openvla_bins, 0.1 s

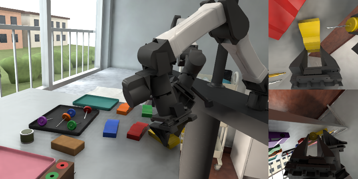R 151 97 695, -50 77 -40, 38 -22 -90, 29. L 103 144 601, 34 93 14, 82 -37 44, 40. Camera 1090, 8 -96 -27

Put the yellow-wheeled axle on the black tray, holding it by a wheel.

128 128 128 128 128 128 88 128 128 128 128 128 128 102
